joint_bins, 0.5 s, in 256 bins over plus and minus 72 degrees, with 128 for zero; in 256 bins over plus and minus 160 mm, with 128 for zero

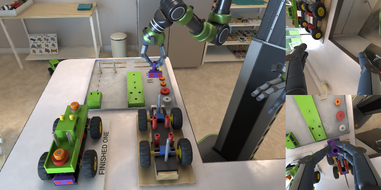R joints 0 0 126 -26 -97 -144, 461 -264 1140, -3 3 -100, -70 72 5, 8, tips 0 -11 145, 12 12 146, -12 15 146. L joints -21 -40 145 0 -100 1, 298 141 1100, 65 -24 -72, -68 25 -69, 126, tips 0 75 145, 12 -74 147, -12 -74 147. Torso joints 831. Base. Camera 965 287 1567, -49 -61 -63, -78 63 0

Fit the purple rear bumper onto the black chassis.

105 149 104 118 122 146 0 128 126 129 128 129 128 128 129 129 128 128 128 128 128 128 255 128 128 128 128 128 128 128 128 128 128 128 128 128
